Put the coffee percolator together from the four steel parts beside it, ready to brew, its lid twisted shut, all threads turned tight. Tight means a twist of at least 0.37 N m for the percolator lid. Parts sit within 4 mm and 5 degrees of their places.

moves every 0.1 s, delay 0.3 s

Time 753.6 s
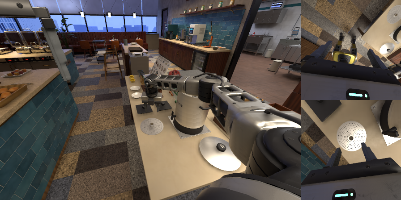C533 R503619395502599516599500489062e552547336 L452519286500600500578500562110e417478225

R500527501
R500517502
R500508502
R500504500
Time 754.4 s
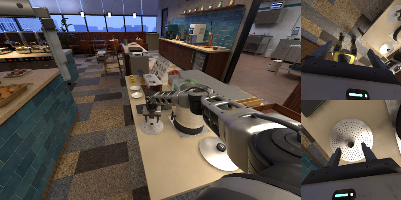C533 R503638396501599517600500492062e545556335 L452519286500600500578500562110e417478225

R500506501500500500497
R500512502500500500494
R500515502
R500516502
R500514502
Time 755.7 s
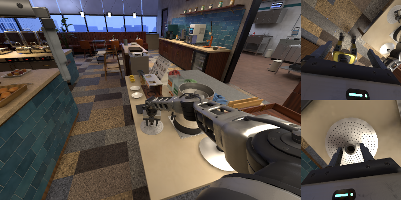C533 R503647397501598518600500493039e539562333 L452519286500600500578500562110e417478225

hold
hold
R500490500
R500478500
R500465500
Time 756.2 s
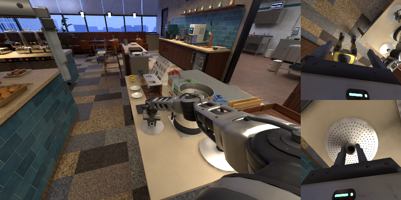C533 R503647397501598518600500492031e539562333 L452519286500600500578500562110e417478225

R500456500
R500450500499501500500
R500448500499502500500
R500448500
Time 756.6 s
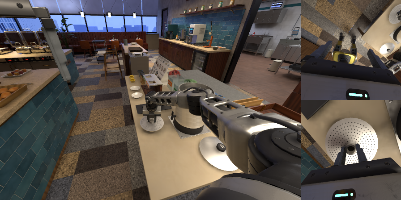C533 R503635397501598518600500493031e544557335 L452519286500600500578500562110e417478225

R501448500500501500500
R501448500500502500500
R502448500
R507449500500502500500
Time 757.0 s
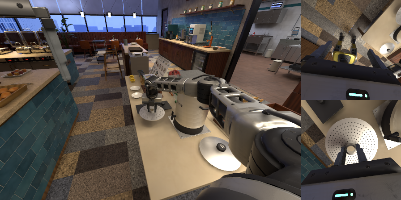C533 R503610397502598518600500490031e553544337 L452519286500600500578500562110e417478225

R513451501
R522455502499502500500
R530459502499502500500
R539468503500502500500
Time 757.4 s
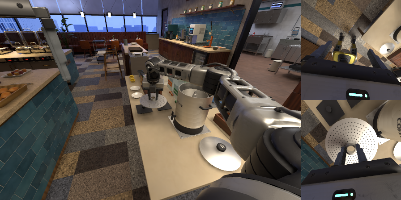C533 R506587397502598518599500488031e557536336 L452519286500600500578500562110e417478225

R545477504
R549485504500502500500
R551492504
R552497504
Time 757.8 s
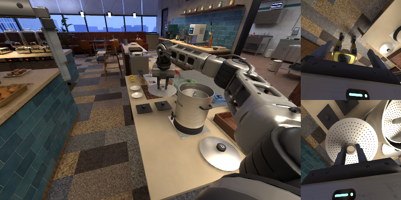C533 R520574398502598518599501485031e564532335 L452519286500600500578500562110e417478225

R552499504500501499500
R552500505500502499500
R551500505500502500500
R546500504
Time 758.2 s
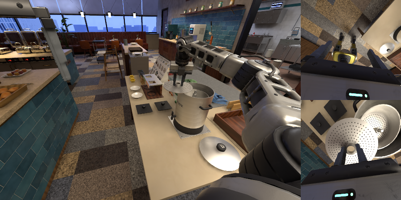C533 R542571399502598517599501484031e576531330 L452519286500600500578500562110e417478225

R539501503500501500500
R524505502
R510508501
R503508500
